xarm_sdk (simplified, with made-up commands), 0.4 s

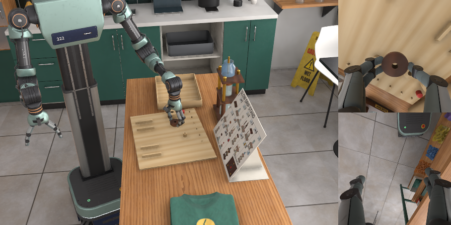R 458 -275 236, 0 0 -100, 0 100 0, 126, tips 0 -75 146, 12 74 147, -12 74 147. L 418 406 88, 0 0 -100, -94 -33 -1, 49, tips 0 36 145, 12 -31 146, -12 -31 146. Base. Camera 1920 -254 1230, -77 32 -55, 41 91 -4
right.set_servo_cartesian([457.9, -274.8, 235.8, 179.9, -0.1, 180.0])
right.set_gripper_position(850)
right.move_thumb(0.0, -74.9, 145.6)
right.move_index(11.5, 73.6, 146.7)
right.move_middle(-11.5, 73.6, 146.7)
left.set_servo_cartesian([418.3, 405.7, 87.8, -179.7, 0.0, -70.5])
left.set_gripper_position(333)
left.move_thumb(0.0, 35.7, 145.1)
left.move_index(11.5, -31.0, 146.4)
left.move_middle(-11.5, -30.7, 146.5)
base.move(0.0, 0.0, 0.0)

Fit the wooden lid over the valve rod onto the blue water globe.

right.set_servo_cartesian([458.0, -274.2, 236.0, 180.0, -0.2, 180.0])
left.set_servo_cartesian([421.9, 464.0, 167.2, -179.6, 0.0, -69.6])
left.set_gripper_position(230)
left.move_thumb(0.0, 17.1, 141.1)
left.move_index(11.5, -15.4, 142.9)
left.move_middle(-11.5, -15.7, 143.5)
base.move(0.2, 0.0, 0.0)
